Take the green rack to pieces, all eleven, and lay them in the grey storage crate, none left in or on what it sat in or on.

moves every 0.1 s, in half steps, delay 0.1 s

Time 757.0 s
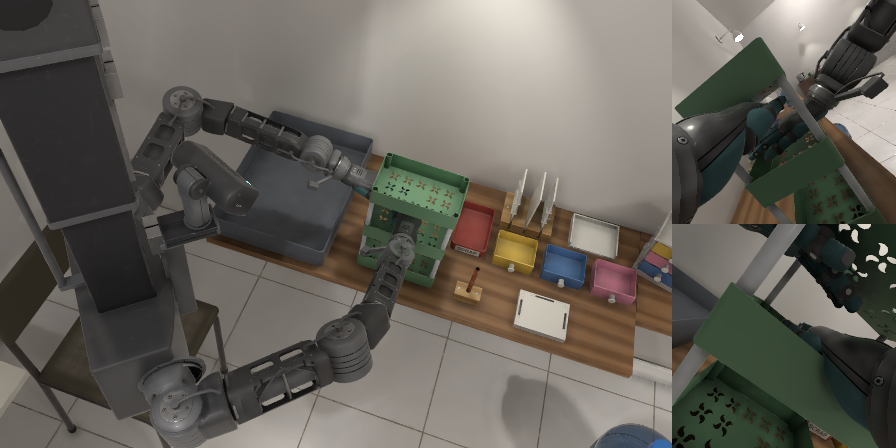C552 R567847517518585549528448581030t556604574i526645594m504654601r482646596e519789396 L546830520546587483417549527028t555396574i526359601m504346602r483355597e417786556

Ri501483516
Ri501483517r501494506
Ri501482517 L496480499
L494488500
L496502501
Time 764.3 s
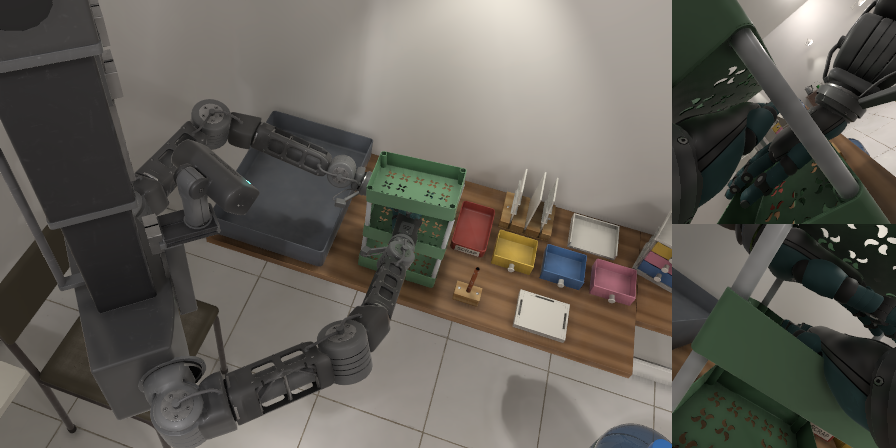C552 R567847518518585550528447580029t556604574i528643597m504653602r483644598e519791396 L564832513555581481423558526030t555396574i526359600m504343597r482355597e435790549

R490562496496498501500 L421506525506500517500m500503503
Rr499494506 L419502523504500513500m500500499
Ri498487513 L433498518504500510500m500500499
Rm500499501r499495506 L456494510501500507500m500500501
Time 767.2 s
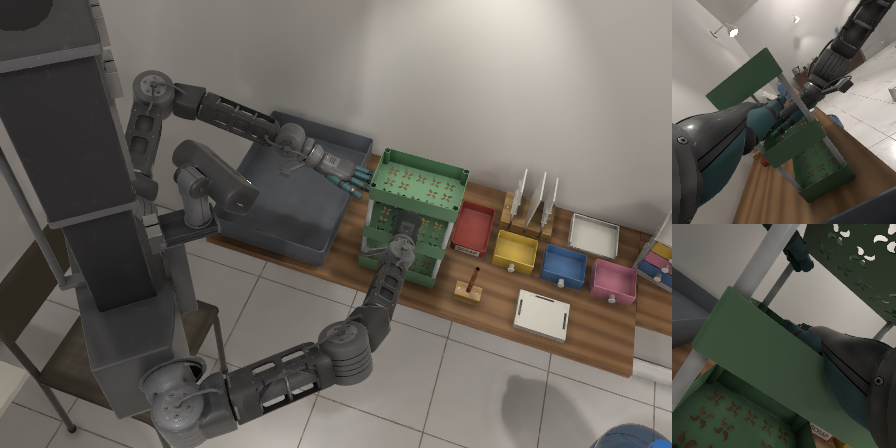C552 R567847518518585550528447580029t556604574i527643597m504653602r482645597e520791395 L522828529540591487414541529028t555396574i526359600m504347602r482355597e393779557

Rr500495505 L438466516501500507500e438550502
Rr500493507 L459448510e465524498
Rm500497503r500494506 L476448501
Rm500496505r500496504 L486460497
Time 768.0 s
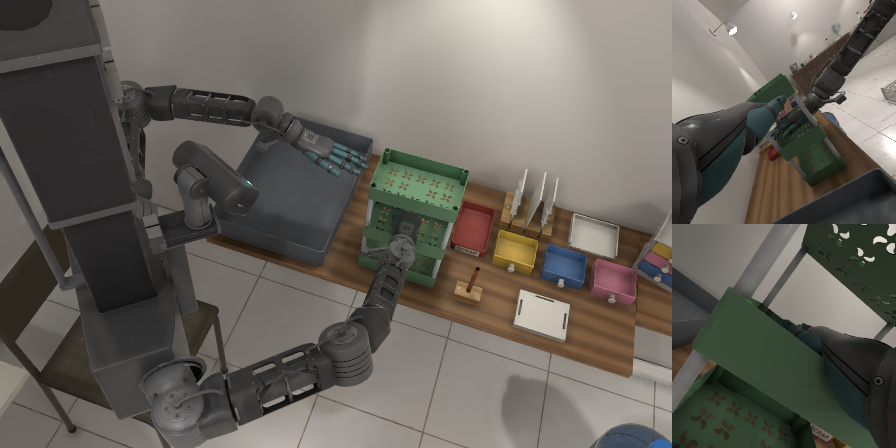C552 R567847518518584551528446580029t556604574i526642598m504655600r482643599e520792395 L511814533536592488412538530028t555396574i526359600m504347602r482355597e383785557

Rm501497502
Rm501494506r501498502
Rm500497502
Ri499485513m500493506 L490508493
Ri499486513m500497502r500500501 L489508491
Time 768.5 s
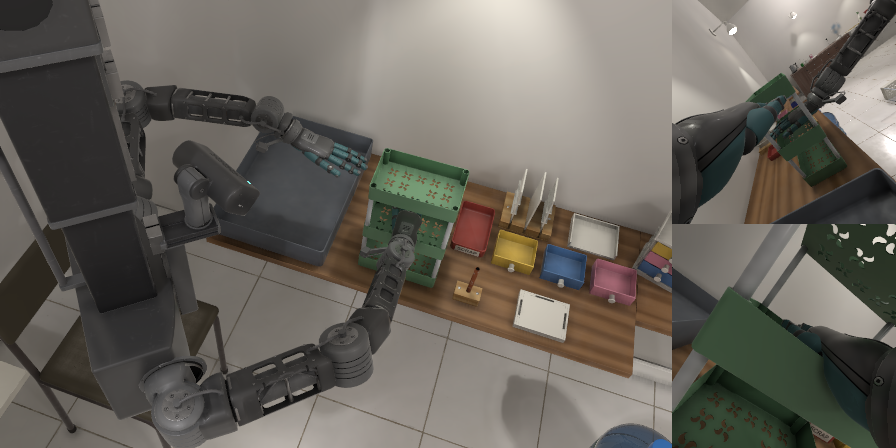C552 R567847518518584551528446580029t556604574i527642598m504655601r483643599e520792395 L511814533536592488412538530028t555396574i526359600m504347602r482355597e383785557

Rm500493505
Rm500496501
Ri499487513m500496502r500499501
Rm500501497r500499501
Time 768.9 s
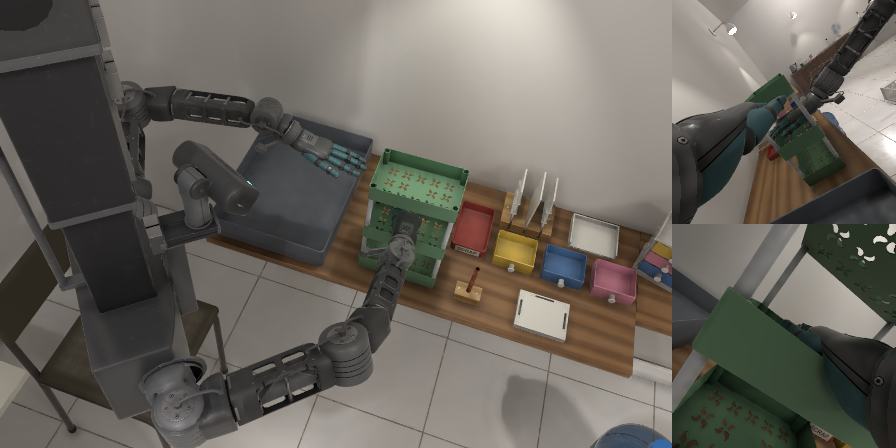C552 R567847518518585550528447580028t556604574i527643597m504651604r483646597e520791395 L511815532536592488412538530028t555396574i526359600m504347602r482355597e383785557

Rm500503498 Lt502501500
Rm500503499r500497503 Lt516514508i499505505m500504505r500501501
Ri499484516r500497504 Lt523541526i497516514m500515514r501509509
Ri499483516m500500501r500496505 Lt506570542i496526519m500530519r503517515
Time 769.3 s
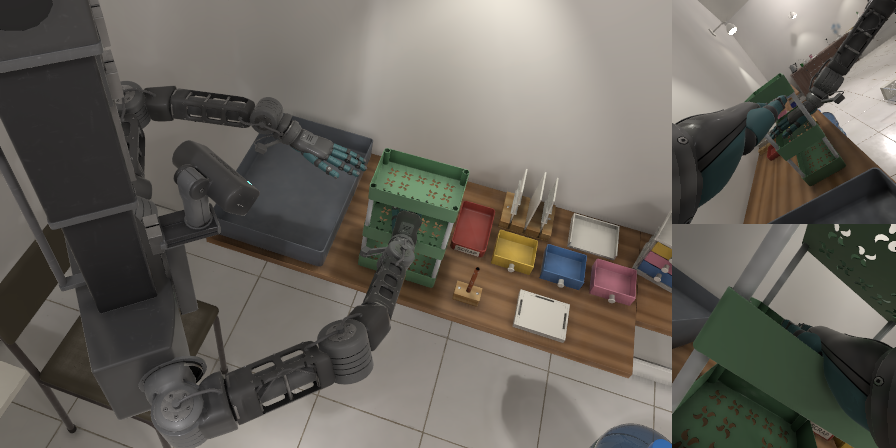C552 R567848517517585549528448580031t556604574i527645595m504654601r483646596e519790395 L511815532536592488412538530032t565403578i526363604m504349604r482356598e383785557

Lt466589543i496525516m500538518r504525517
Ri499483516r499497504 Lt445576526i498518509r504523513
Rm500499502 Lt455548508m500516504r502515508
Lt473523498m500507501r501512505
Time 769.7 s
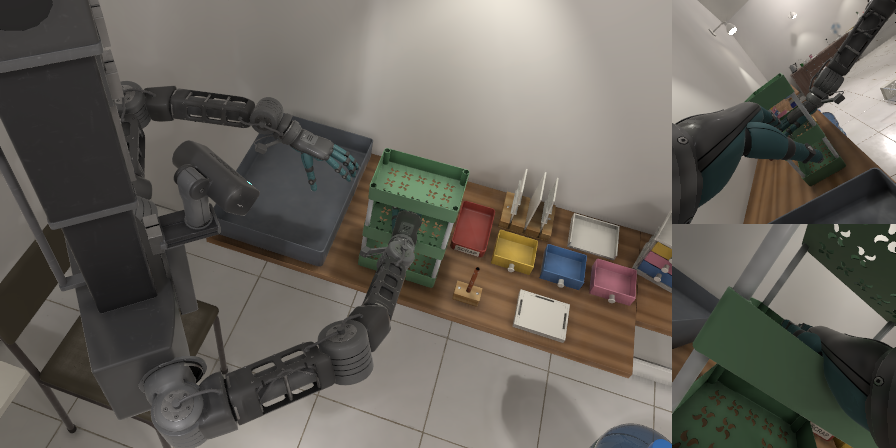C552 R567848517517585550528447580030t556604574i527644596m504654601r482647596e520791395 L511815532536592488412538530085t544489626i521391623m504386624r486381616e383785557

Rr500495505 Lt488510497i500501500
Rm500498502r500495505 L493496496t493491500i500509501m500511500r500515502
L493476496t496486501i500512501m500513500r500514501
Rm500497503r500496504 L493450496t498486501i500511500m500511500r500512500
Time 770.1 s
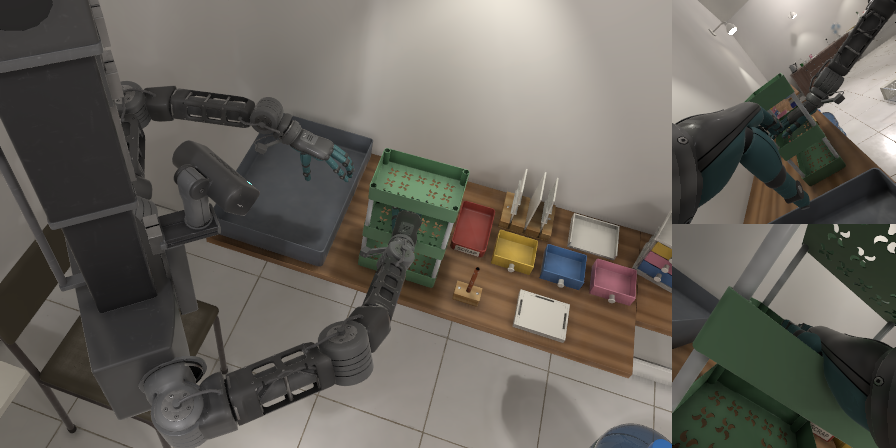C552 R567847517518585550528447580031t556604574i527644596m504656600r482645597e520791395 L511814532536592488412538530096t517509624i521398625m504395626r487395622e383785557

L493420496t499489500i500510500m499512500r500511500
Rm500496504r500496504 L493404496t500490500i500511500m499512500r500511500
L494402494t500490500i500511500m500512500r500512500
Rm501496504 L501416493t500490500i500510500m500512500r500511500e523458495
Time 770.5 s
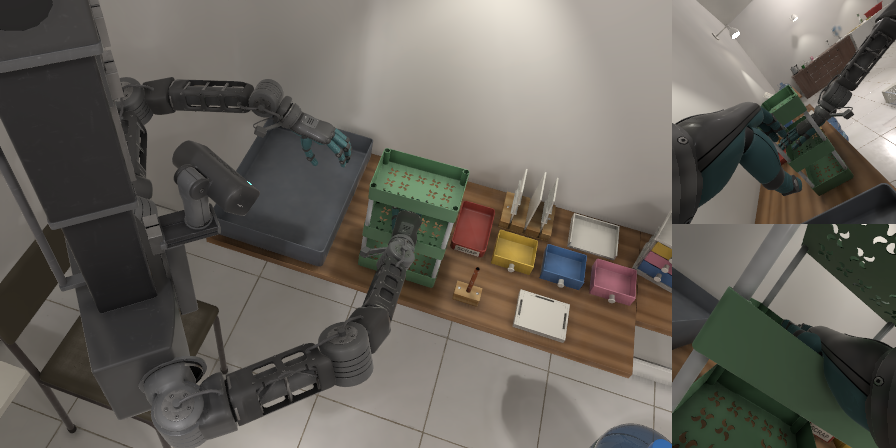C552 R567847518518584550528447580030t556604574i527643597m504655600r482643599e520792395 L511798532536592488412538530064t515492625i521413626m504412625r487411622e384781557

Rm501496504 L513438487499502501500t500491500i500512500m500512500r500512500
Rm501497502 L524462482499504501500t500492500i500512500m500512500r500512500
Rm501496503 L534490478t500491500i500506500m500506500r500505500
Ri500486513m500498501r501498503 L540506475500504500500t500496500i500505500m500506500r500506500
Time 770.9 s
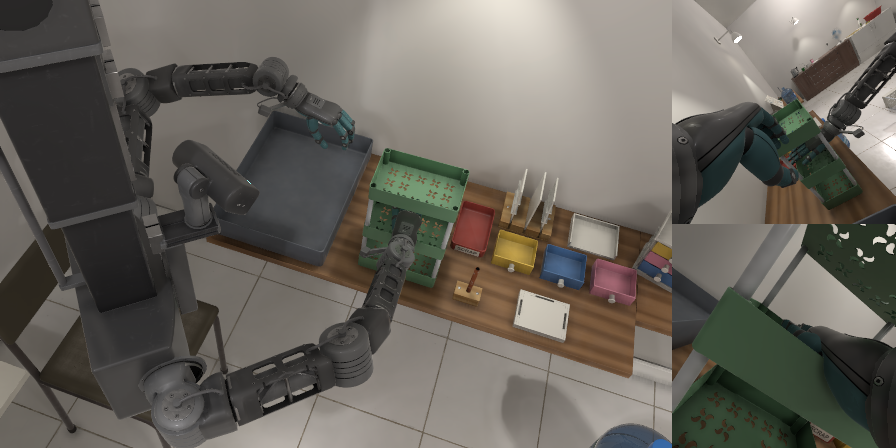C552 R567847518518584551528446580030t556604574i527643598m504655600r482643599e520792395 L514783530535593487413538531038t515481625i521428626m504427626r487426622e390773555

Rm500497501 L544512473500504500500t500496500
Rm500499499r500499502 L544514473500504500500t501495498i500505499m500503499
Rr500499502 L544514473500504500500t500498500i500501500m500501500
Rm500501499r500498502 L544514473500504500500
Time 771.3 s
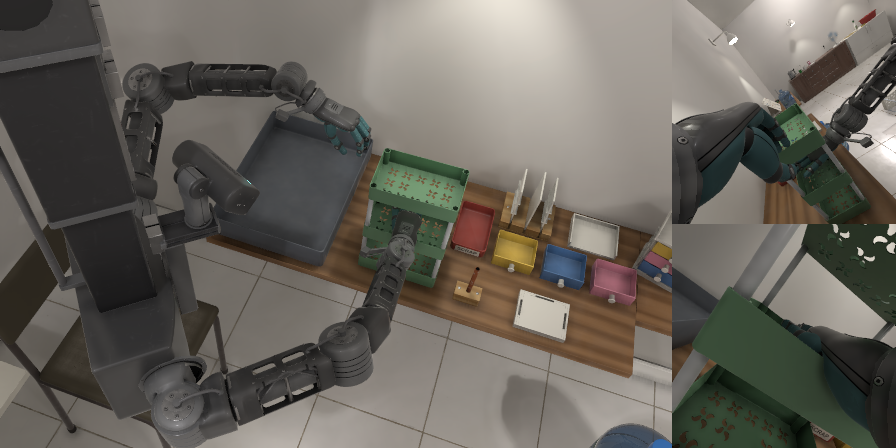C552 R567847518518585550528447580029t556604574i527643597m504653602r483645597e520791395 L525784526535593486414537533026t515474625i521433626m504433625r487432622e400768554

Rm500498503 L544514473500504500500
Rm500498503r500494506 L540516475500504500500
Rm500500501r500493507 L531520480500504500500
Rr500492508 L518526487
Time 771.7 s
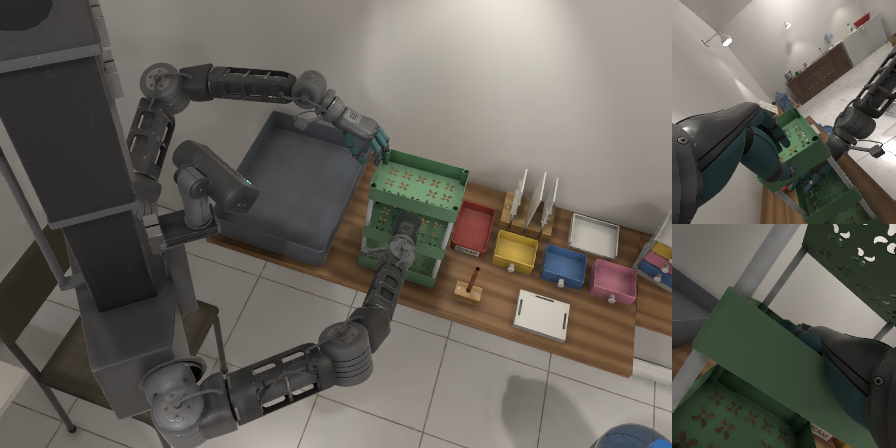C552 R567847518518585550528447580029t556604574i527643597m504652602r482647595e520791395 L536786521534593486415537536026t515474625i521433626m504433626r487432622e411765552

Rr500492508 L506530492
Rr500495504 L496534493
Ri500487512r501492507 L493536496
Rr500495504 L493534496
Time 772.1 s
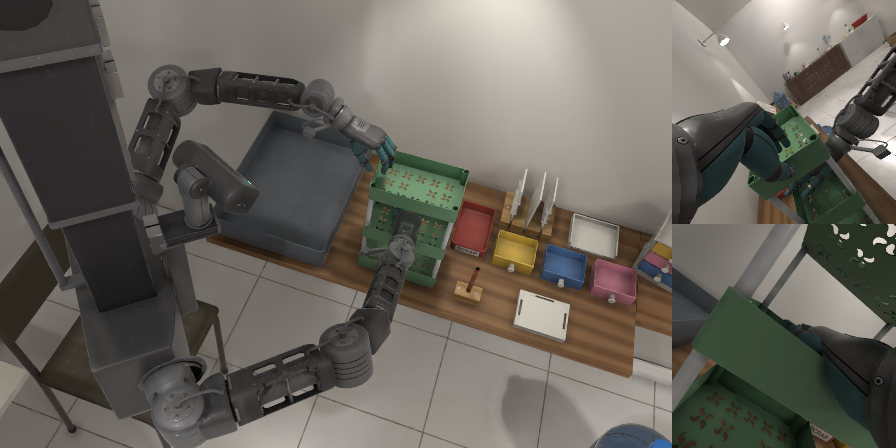C552 R567847518518584551528446580029t556604574i527643598m504654602r482646596e520792394 L539791519534593485415537537026t515474625i521433626m504433626r487432622e414766552

Rr501491507 L493528496
Rr500495502 L492520497
Ri499488512r500495503
Rr500498500
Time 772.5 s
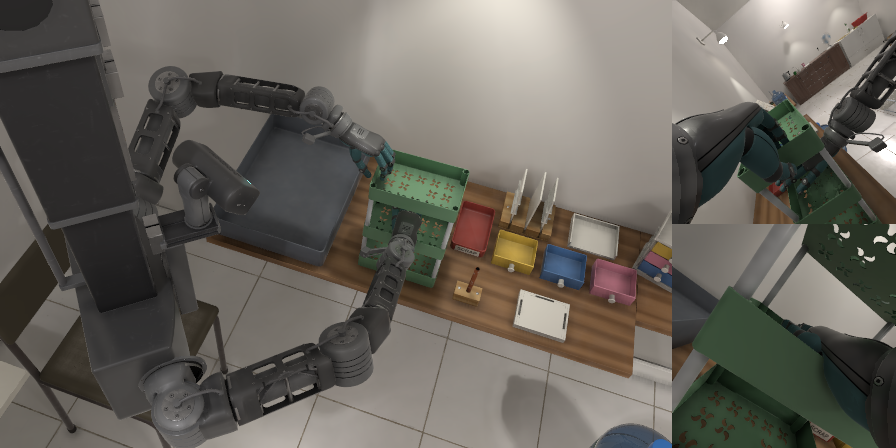C552 R567848517518585550528447580030t556604574i527644596m504654601r483643598e520791395 L539797519535593485415538537026t515474625i521433626m504433626r487432622e414768552

Rr500499501 Lt500495500i500505500m500504500r500504500
Rr499500500 Lt500494500i500506500m500506500r500506500
Ri499485515m500498502r499499501 Lt500494500i500506500m500506500r500506500
Rr499500501 Lt500494500i500507500m500506500r500506500
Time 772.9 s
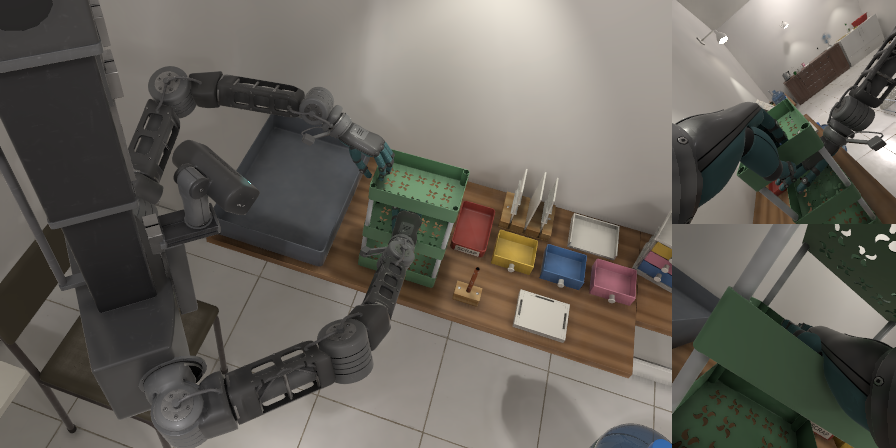C552 R567848517517585549528448581031t556604574i527645594m504655600r482644596e519790396 L539797519535593485415538537017t515469625i521438626m504437626r487437622e414768552

Ri499484516m500498503r500499502 Lt500494500i500506500m500506500r500506500
Rr500499502 Lt500494500i500507500m500506500r500506500
Ri499483516m500498503r500498503 Lt500494499i500507499m500506499r500506500
Rr500498504 Lt500494499m500506499r500506500
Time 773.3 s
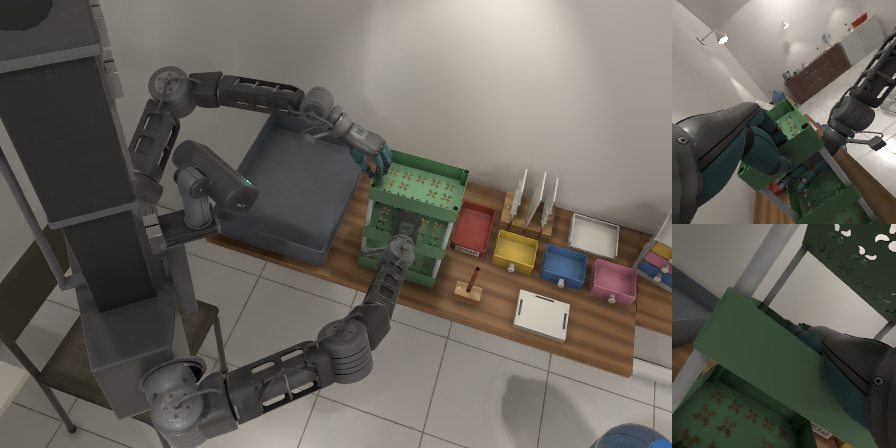C552 R567848517517585549528448580031t556604574i527645595m504655600r482644597e519790395 L539797519535593485415538537003t515463625i521444626m504445626r487444622e414768552

Ri499483516m500496504r500497504 Lt501487495i499509496m500503498r500507499
Rr500497503 L493506496t503471486i498517492m501507496
Rr500498502 Lt506459475i498525487m501511493r501507497
Ri499483515r500499502 Lt506459475i499525487r502508496
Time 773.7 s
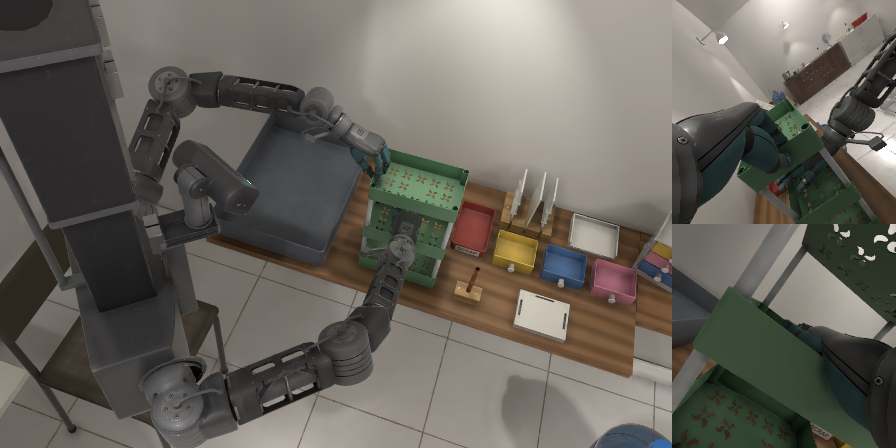C552 R567848517517585550528447580029t556604574i527644596m504653602r482644598e520791395 L539797519534593485415537537000t515460624i519447625m504447625r487448623e414768552

Lt506461476r502509496
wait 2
Ri499483515
hold
Ri499483516r501497504
L494502497
Rm500499501r501496504
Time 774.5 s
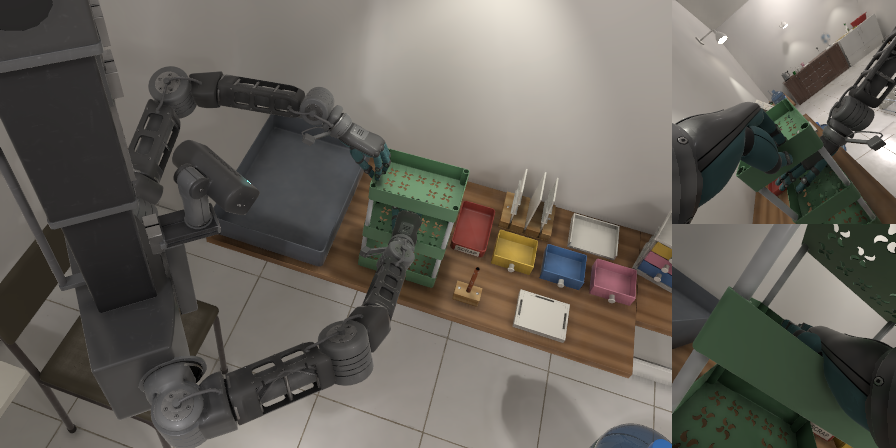C552 R567848517517585550528447580029t556604574i527644596m504653602r482647596e520791395 L539797519534593485415537538000t515459624i520447625m503447625r487448622e414768552

Ri500483516r501495505
hold
hold
Rm501499501r500497503 L492502497499500499500
